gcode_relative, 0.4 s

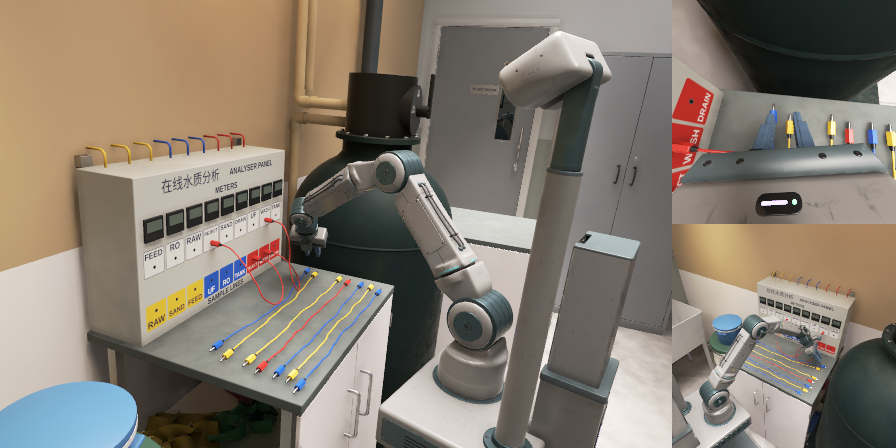R 683 -171 88, 27 -58 -77, -90 -44 2, 25. Base. Camera -225 942 605, 57 -77 -28, -79 -61 7

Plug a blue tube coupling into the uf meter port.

G91 G1 X12.7 Y1.3 Z-29.4 A0.0 B-0.4 C-3.1 S24.8
